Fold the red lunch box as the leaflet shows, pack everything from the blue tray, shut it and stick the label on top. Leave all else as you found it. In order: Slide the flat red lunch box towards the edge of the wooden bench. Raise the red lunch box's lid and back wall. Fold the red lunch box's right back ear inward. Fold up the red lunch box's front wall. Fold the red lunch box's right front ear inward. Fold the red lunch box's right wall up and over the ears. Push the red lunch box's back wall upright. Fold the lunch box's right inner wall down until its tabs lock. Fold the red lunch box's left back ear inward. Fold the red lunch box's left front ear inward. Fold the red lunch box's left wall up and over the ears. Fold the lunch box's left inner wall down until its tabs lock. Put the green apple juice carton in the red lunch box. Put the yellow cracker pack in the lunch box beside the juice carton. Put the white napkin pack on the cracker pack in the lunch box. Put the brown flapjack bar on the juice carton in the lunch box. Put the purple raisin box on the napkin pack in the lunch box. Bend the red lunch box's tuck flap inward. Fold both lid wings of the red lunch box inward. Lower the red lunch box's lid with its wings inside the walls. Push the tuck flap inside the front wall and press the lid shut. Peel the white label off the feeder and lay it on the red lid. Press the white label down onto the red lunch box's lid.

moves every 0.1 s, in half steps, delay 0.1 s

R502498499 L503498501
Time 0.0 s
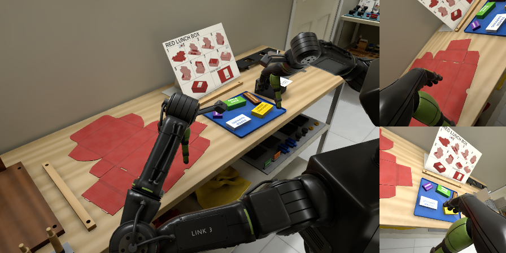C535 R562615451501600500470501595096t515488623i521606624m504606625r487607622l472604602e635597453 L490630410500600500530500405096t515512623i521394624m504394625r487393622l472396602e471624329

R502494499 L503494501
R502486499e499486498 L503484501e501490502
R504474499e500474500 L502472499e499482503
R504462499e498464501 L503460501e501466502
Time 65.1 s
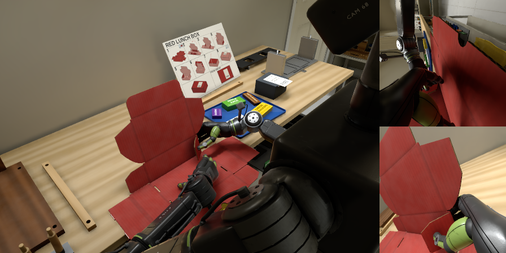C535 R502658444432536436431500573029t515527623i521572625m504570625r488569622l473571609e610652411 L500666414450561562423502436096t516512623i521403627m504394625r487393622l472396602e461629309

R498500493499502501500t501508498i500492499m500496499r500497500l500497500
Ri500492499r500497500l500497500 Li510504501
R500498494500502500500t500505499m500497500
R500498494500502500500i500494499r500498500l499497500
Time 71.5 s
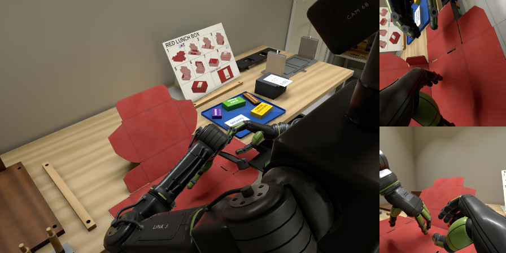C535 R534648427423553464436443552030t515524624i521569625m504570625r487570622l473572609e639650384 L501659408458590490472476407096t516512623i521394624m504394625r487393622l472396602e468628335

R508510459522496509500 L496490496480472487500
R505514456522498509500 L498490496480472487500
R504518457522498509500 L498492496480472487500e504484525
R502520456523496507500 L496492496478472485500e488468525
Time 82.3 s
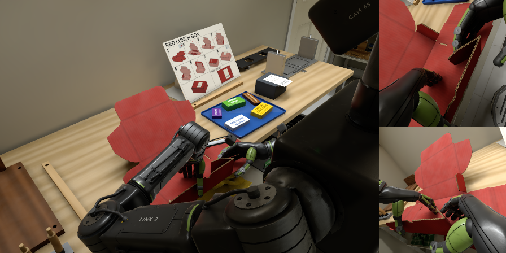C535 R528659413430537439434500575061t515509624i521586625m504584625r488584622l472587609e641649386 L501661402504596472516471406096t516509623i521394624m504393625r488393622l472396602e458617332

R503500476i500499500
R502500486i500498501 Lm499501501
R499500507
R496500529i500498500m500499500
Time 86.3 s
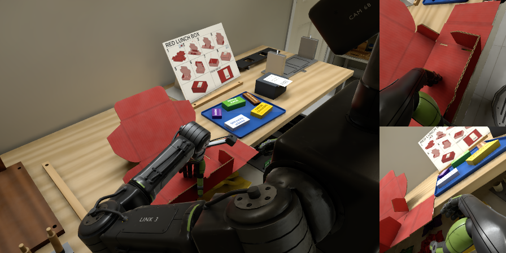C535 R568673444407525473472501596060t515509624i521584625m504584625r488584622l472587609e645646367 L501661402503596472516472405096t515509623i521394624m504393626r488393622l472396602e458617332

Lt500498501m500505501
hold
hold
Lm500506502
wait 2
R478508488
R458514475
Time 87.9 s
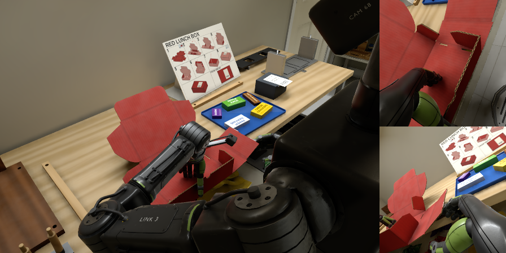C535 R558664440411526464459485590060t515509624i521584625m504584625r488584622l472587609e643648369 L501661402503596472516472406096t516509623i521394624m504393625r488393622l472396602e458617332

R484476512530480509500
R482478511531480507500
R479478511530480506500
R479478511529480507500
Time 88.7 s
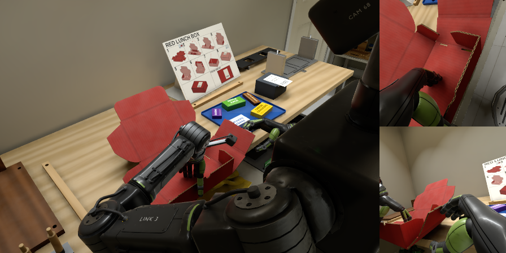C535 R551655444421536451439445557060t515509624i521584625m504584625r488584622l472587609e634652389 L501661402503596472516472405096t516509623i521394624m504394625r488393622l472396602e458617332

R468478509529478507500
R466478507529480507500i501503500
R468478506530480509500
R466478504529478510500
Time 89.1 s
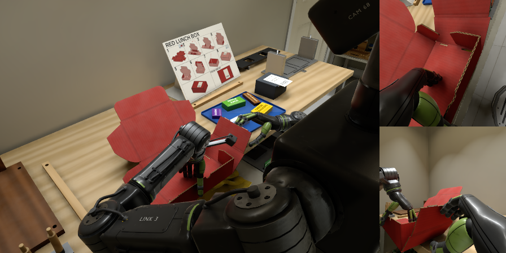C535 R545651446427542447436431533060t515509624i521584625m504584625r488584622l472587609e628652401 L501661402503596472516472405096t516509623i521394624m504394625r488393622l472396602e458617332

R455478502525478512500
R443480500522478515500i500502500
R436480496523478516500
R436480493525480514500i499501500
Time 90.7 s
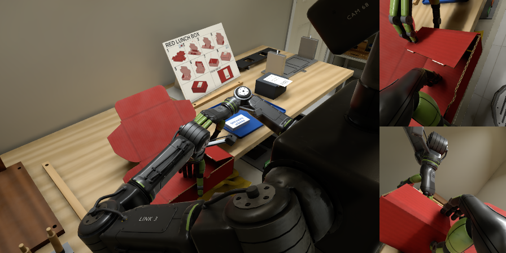C535 R509651441453578459439438451062t515509624i521584625m504587625r488584622l472587609e597643426 L501661402504596472516472406096t516509622i521394624m504394625r488393622l472396602e458617332

Rm500494500
hold
Rm500493500 Lm499504502
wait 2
Rm500493499
Rm500492499
hold
L499518489491500498500t499494503i500505501m500507502r500504500l500502501
L501510487503500500500t499493503i500509502m500506501r500505500l500503502
L504498487517498505500t500494502m500505500r500505500
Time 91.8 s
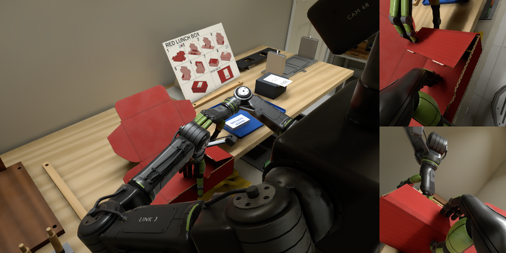C535 R509651441453578459439437451060t515509624i521584625m504585625r488584622l472587609e597643426 L501661402503597474516474405096t515508624i521399625m504395626r488397622l472397603e458617330

Rm500493499 L507486490527498506500t500499500i500504500m500504500r500505500
R500500497m500494500 L510476492531500507500m500504500r500504500l500503502
L510474492534498507500t500493501i500503500m500502500l500503502
Rm500496500 L510474495536498508500t500480502i500508501m500505500
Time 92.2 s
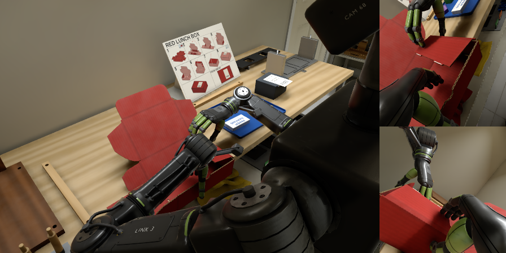C535 R509651441453578459439438451059t515509624i521584625m504582625r488584622l472587609e597643426 L503658401498600497518498402088t515505625i521404625m504401626r488402622l472401605e457620322

Rm500497500 L510476495536500508500t500498500i500501500m500500499e500512465
L508476494536500508500t500506499i500497500m500501500e501512463
Rm501498500 L508476494536498508500m500499500e505518462
L511478494536498508500e510522463
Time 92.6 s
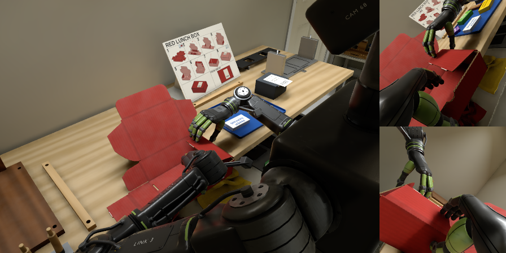C535 R509651441453578459439438451059t515509624i521584625m504582625r488584622l472587609e597643426 L504653401492597521518522404083t515501625i521404626m504403625r488402622l472403606e457622316

Rm501499500 L510478495536498508500
R503500497 L510478495537500510500
Rm500499500 L513478498537500510500
Rm500499500 L519480503536500508500
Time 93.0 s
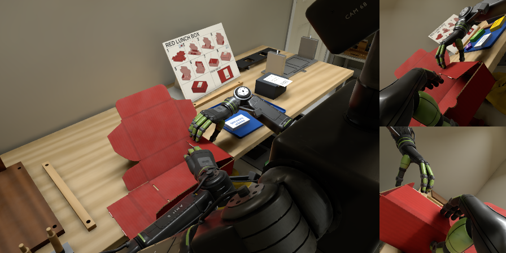C535 R509652441453578459439438451059t515509624i521584625m504583625r488584622l472587609e597643426 L506648402485586549516551416086t515504625i521403626m504402625r488402622l472403606e461629306

L536486522527498506500
Rm501500500 L557490544519498503500e545546557
Rm500501500 L556496551501498501500
L542504546484498496500
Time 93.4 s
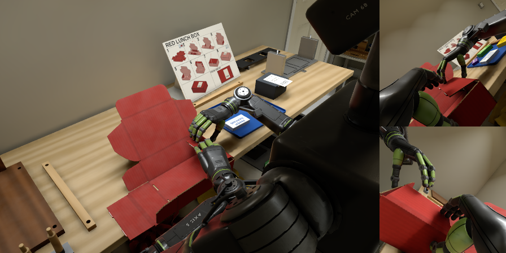C535 R509652441453578459439438451060t515509624i521584625m504584625r488584622l472587609e597643426 L516646410482578560515562423086t515504625i521403626m504402625r488402622l472403606e469637315

L521506533471500493500
L507508522467500492500
L501504511476500494500
hold
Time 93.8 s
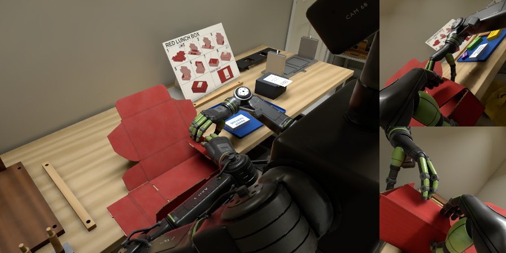C535 R509652441453578459439438451060t515509624i521584625m504584625r488584622l472587609e597643426 L519648416486590542518544412086t515504625i521403626m504402625r488402622l472403606e472636327

hold
hold
R512484511494504495500
R522472523488508489500m500500501
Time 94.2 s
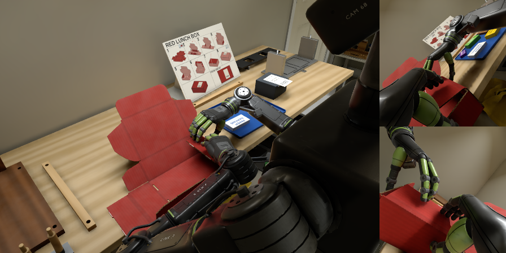C535 R510651441453578458439438452060t515509624i521584625m504585625r488584622l472587609e597643426 L519648415486590542518544412086t515504625i521403626m504402625r488402622l472403606e472636328

R522478526481512485500
R515490522475516483500
R511496521474516481500 L500500497
R511498518475516480500m500500499
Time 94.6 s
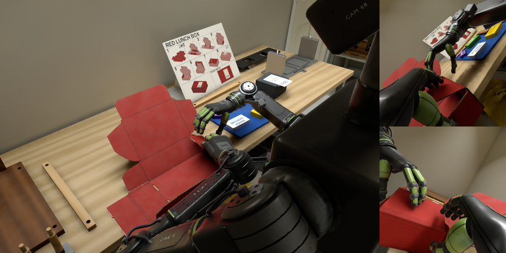C535 R514648447459576449426440471060t515509624i521584625m504584626r488584622l472587609e600641429 L519648415486590542518544412086t515504625i521403626m504402625r488401621l472403606e472636328

R509498517475516480500
R511498518474516481500
R511496518474516481500 Lr499502500
R511498518472518480500
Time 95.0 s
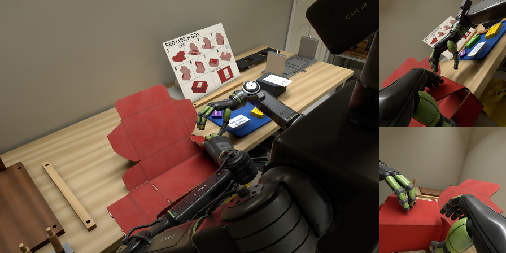C535 R517648450463571441416447489060t515509624i521584625m504584625r488584622l472587609e601641430 L519648415486590542518544412087t515504625i521403626m504402625r488401621l472403606e472636327

R508498518472518480500
R506500517474516481500
R506500517475516480500
R506500517475516480500 Lr500503501
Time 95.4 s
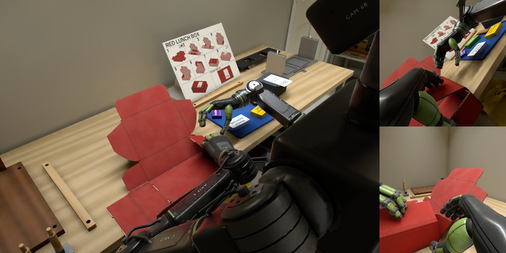C535 R518648454465563431409460510060t515509624i521584625m504584625r488584622l472587609e603640431 L519648415486590542518544412087t515504625i521403626m504402625r487401621l472403606e472636328

R505500515474516481500
R503502514474516481500 Lt499499499r501503501
R501502514474516481500 Lt499498499
R498502514475516480500
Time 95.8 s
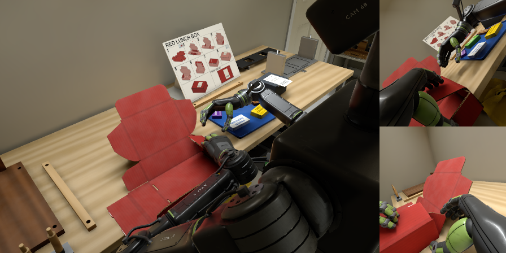C535 R519648458464553423407480530060t515509624i521584625m504584625r488584622l472587609e605639432 L519648415486590542518544412087t515504624i521403626m504402625r488402622l472403606e472636327

R496504513475516480500
R496504513474516481500 Lr500503501
R494504513472518480500
R491506513472518480500e502490510 Lt499499501
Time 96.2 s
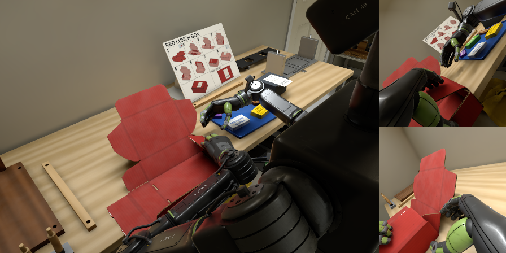C535 R519649461462543418409499542060t515509624i521584625m504584625r488584622l472587609e605638433 L519648415486590542518544412086t515504624i521403626m504402625r488402622l472403606e472636327

R489506512474516481500e500490508
R491506510475516480500 Lr500503500
R488508508475516480500 Lr500503500
R486506509474516481500
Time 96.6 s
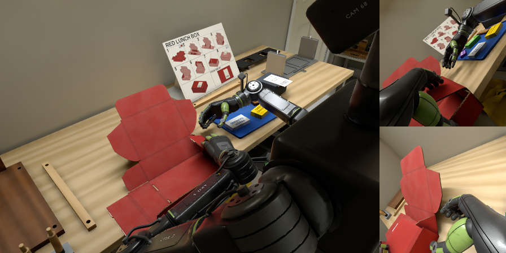C535 R516651464457532416418525551060t515509624i521584625m504584625r488584622l472587609e604636435 L519648415486590542518544412087t515504624i521403626m504402625r488402622l472403606e472636327

R485506511474516481500
R486508509474516481500 Lr500503500
R486508509475516480500
R486506509476516481500
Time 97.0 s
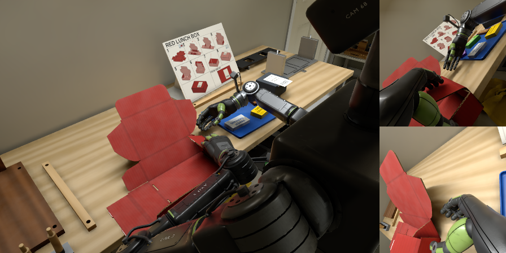C535 R513653467451522416428544553060t515509624i521584625m504584625r488584622l472587609e603635436 L519648415486590542518544412087t515504624i521403626m504402625r488402622l472403606e472636327

R492502503485510489500
R499500499 Lt499498501
hold
R500498497500500500500 Lt499498500
R497496494
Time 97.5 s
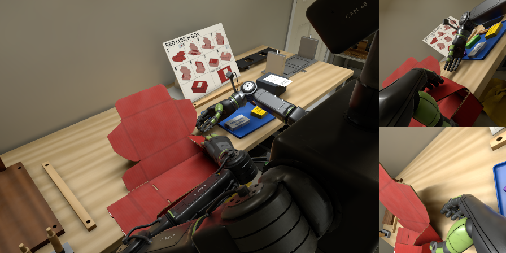C535 R511653468448518417435554553060t515509624i521584625m504584625r488584622l472587609e601634436 L519648415486590542518544412087t515504625i521403626m504402625r488403621l472403606e472636327

R479496478501500501500 L497498497t499498500
R461498459503498506500 L494498497500502500500
R455500451502496507500 L494498497
R461500454503494508500 L494498497500502500500
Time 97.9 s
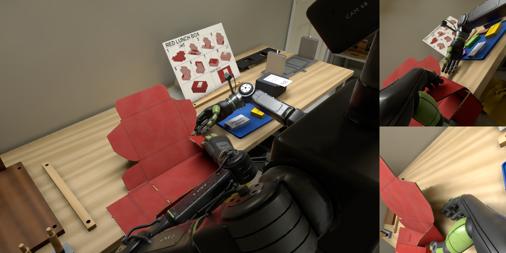C535 R506653463448518416433552553060t515509624i521584625m504584625r488584622l472587609e599637433 L519648415486590542517544412087t515504625i521403626m504402625r488403621l472403606e471636327

R486500465509488514500 L496498499500502500500r500502501
R509502476514482521500
R520504481514480526500 Lt500498500r500501500
R520504478514478526500 Lr500501500
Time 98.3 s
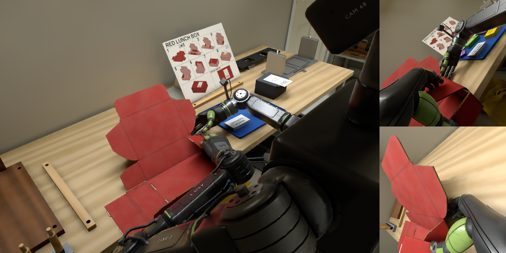C535 R504654456455518413422539549060t515509624i521584625m504584625r488584622l472587609e597639431 L518648415487590542516544412086t515504625i521403626m504402625r487403622l472403606e471635326

R519504476517484520500
R519502474519492518500
R519502474519496518500
R516504474518498516500 L499500499
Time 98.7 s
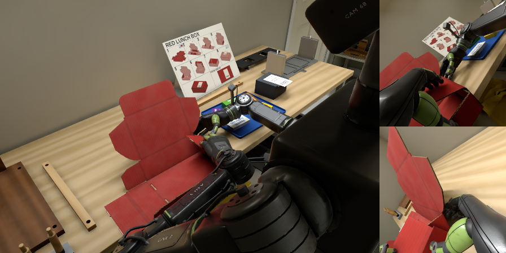C535 R508655451460522411413520544060t515509624i521585625m504584625r488584622l472587609e600642427 L518648415487590542516544412086t515504624i521403626m504402625r488402622l472403606e471635326

R514506475516500515500i500498500 L497500500e494494503
R512506478515502511500 L497500503r500501500
R512506478513502509500 L497498503
R512506481512502511500i500497500 L497498503t499497500
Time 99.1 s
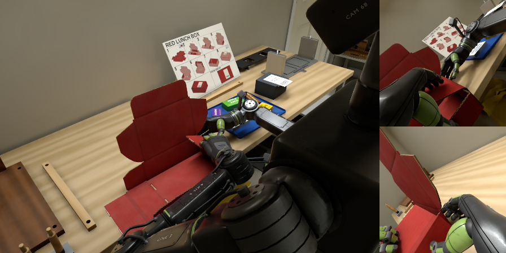C535 R511657447457528414411507546061t515509624i521586625m504584625r488584622l472587609e604646423 L518648416487590542516544412087t515504624i521403626m504402625r488403622l472403606e470635327

R506504487507500507500 L496498502
Lr500499500
Ri500496500 Lt500496501
hold
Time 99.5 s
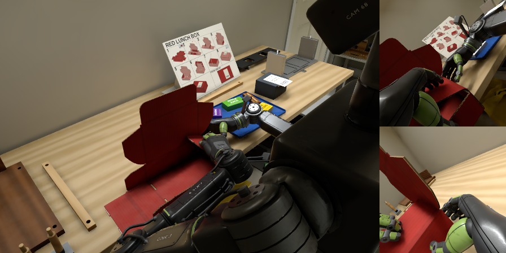C535 R512658445455531416412500547061t515509624i521586625m504585625r488584622l472587609e606647420 L517648416487590542516544411087t515505624i521403626m504402625r488403622l472403606e470634327

hold
Ri499496500
Ri499495500 Lr499500501
R498498496 L493500499498500496500t500496501
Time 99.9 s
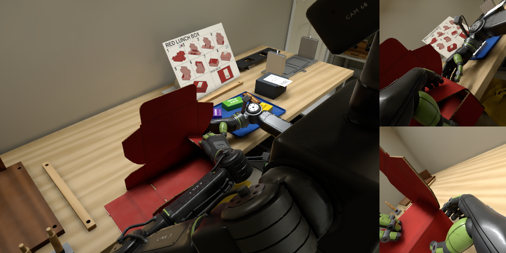C535 R512658445455530416412500547061t515509624i521585625m504585625r488584622l472587609e606647420 L517648416487590542516543411087t515504624i521403626m504402625r488402622l472403606e470634327

R497498494500502500500 L479502500495502487500
R494498495 L467506500491504481500r499501500
R494498495500502500500 L466510499486504477500
L472512498482502475500
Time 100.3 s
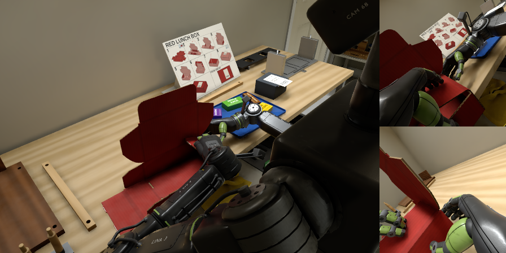C535 R512658445454530416412500548060t515509624i521584625m504584625r488584622l472587609e606648420 L513649416497593537519537409086t516504625i521403626m504402625r487402622l472403606e467632324

L479516500478500474500t498497500
L489516501475500474500m500501500r501500500e483476509
L494516503472498474500m499502500
L497518503471496476500
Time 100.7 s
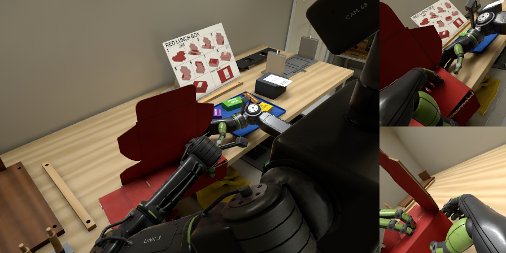C535 R511658445454530417413500548060t515509624i521584625m504584625r488584622l472587609e606648419 L510652416517597519525515404085t515502624i521403626m504402625r487402622l472403606e462626324

Ri501497500 L503522500468496476500
L508526500471494479500t499499500
L516526501478492485500
L521526500485490492500t500500501i501502500m500499500
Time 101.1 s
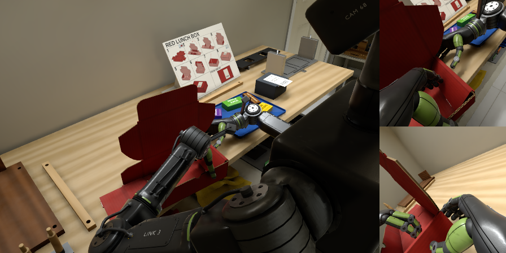C535 R511658444454530417412500548059t515509624i521582625m504584625r488584622l472587609e606648419 L511656416531595503530493405085t514503624i520402625m504403625r488402622l472403606e463626329

L524528503491488495500
Ri500500501 L520520502497490497500
L511510499t501498500
hold
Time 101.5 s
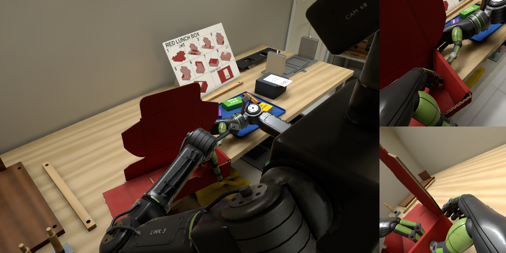C535 R511658445454530417412500548060t515509624i521583626m504584625r488584622l472587609e606648419 L515660417533594502537489408088t514505625i520403625m504402625r488402622l472403606e466629331

Rt501500501i499500500 Li502501500
hold
R506498497500508500500 L506500500500508500500
R511498497500520500500 L512500505500520500500
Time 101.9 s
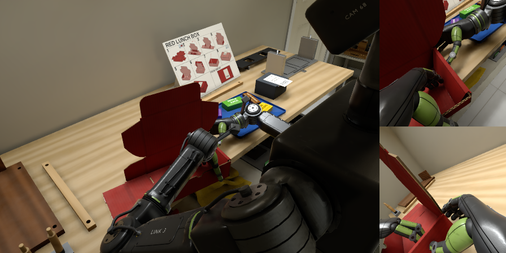C535 R511658445453530417413500549060t515509625i521584626m504584625r488584622l472587609e606648419 L515660417533594502536489407086t515503624i521403625m504402625r488402622l472403606e466629331

R514498497500524500500t501503499m500499500r500495500l500495500 L517498508500524500500
R507498493500518500500t501508499i500497499m500498500 L523496510500520500500
R498500490500510500500t502510499r500501500l500502500 L526494510
R491500489t503513500i500496500m500497500r499500500l500502500 L527494509500508497500t500497500i505497500
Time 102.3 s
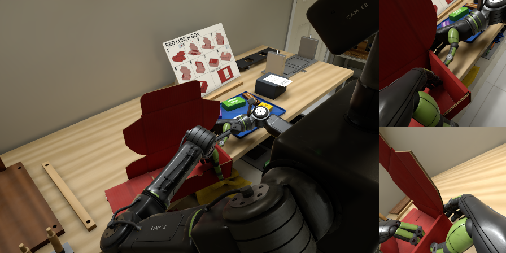C535 R514658445443531424420500560061t513507624i520583625m504583625r488581622l472583609e613650414 L517660419531595498525489404085t515504624i516407625m503402625r488402622l472403606e466627334

R487500488i500496500m500497500r500497500l500497500 L527492509i507495500
Rt503512500l500494500 L526492507
R488500486t503510500i500498500m500499500 L520492505i509494500
Rt502508500r500498500l500498500 Li508495500
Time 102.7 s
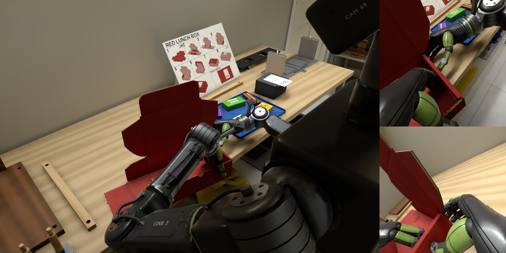C535 R513658445443531424420501560058t513509624i520582625m504580625r488578622l472580609e612650414 L520659420531595497525489404084t515503624i517405625m503402625r488402622l472403606e468627336

R494500489t502507500 L511496499t500500501i509494500
R497502492t503506500 L508498500i510494500
Rt503505501i501499500m500501500 L508498500
R497500492 L508498500i511494499
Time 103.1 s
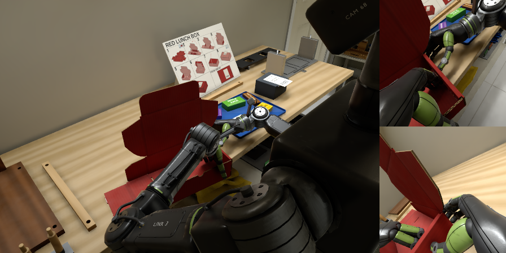C535 R513658445443531424420501560058t513509624i520582626m504580625r488577622l472579609e612650414 L519659420532595497525489404087t516504625i518405626m503402625r488402622l472403606e468627336

Rt502504501 L510498501i511494498
Rt502504500i500499500 Lt498498500i512494498
Lt497497500i511493498
R490500493500500500500t502504500 L510496504503502497500
